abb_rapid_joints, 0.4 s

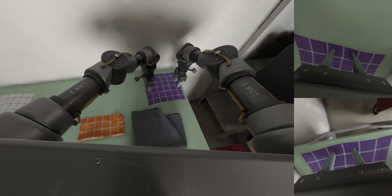R joints 83 3 -130 36 -58 27 29, 669 -209 819, 0 0 -100, -97 -24 0, 50. L joints 79 -13 -111 31 -71 10 62, 611 18 819, 0 -1 -100, 97 24 0, 50. Torso joints 771. Base. Head 3 58. Camera 119 3 1453, 53 3 -85, 5 -100 0
T_ROB_R: MoveAbsJ [83.3,3.4,-129.6,36.3,-58.1,26.5,29.0], vmax, fine, tool0;
T_ROB_R: g_MoveTo 49.9;
T_ROB_L: MoveAbsJ [78.7,-13.3,-111.1,31.1,-70.6,10.0,62.2], vmax, fine, tool0;
T_ROB_L: g_MoveTo 50.2;
Set_torso [771.3];
Set_base [0.0,0.0,0.0];
Set_head [2.9,58.0];

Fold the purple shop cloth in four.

T_ROB_R: MoveAbsJ [82.3,2.7,-130.5,34.5,-57.5,27.3,28.7], vmax, fine, tool0;
T_ROB_L: MoveAbsJ [77.9,-13.8,-111.9,29.6,-70.0,10.5,61.5], vmax, fine, tool0;
Set_base [0.2,0.0,0.0];
Set_head [2.8,58.0];
